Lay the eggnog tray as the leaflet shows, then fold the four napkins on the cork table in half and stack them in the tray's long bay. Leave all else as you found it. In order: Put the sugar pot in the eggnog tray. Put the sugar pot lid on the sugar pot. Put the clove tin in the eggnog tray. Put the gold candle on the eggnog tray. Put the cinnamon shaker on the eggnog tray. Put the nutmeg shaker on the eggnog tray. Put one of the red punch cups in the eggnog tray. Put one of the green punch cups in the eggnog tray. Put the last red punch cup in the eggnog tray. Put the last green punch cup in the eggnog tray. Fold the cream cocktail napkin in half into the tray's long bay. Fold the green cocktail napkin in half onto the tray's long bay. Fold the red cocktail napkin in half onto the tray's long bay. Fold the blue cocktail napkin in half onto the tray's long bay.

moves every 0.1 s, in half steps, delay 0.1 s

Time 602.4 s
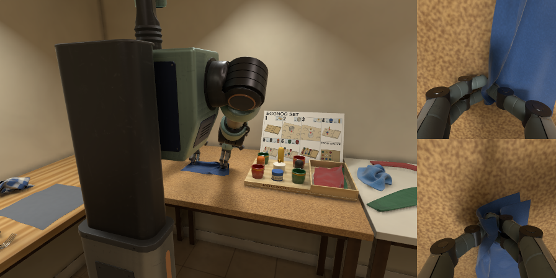C516 R519618546484599502462496408000t500495646i512507648m488509648e521552465 L478622568502600505470505405000t500509643i512493645m488490646e442555493

Li500502499m500506498
L499496498i500503499
Lt500497499
L499494498m500504499
L499490496t500496499
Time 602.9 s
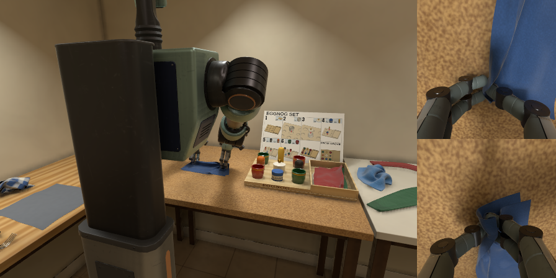C516 R519618546484599502462496408000t500495646i512507648m488509648e521553465 L478621568502600505470505405000t500507643i512493645m488492645e442555493

L498486493500500502500m500504499
L498484491i500503499
L498484491498500501500i500504499m500504498
L498484491t500496498
L498482491
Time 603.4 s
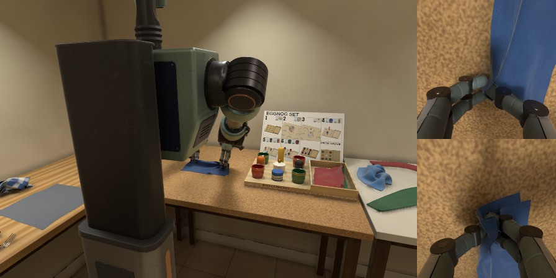C516 R519618546484599502462496408000t500495646i512507648m488509648e521553465 L477618567501600504470504405000t500507644i512494645m488493645e443556492

L498484491498500500500m500504499
L498486493
L497490495
hold
hold
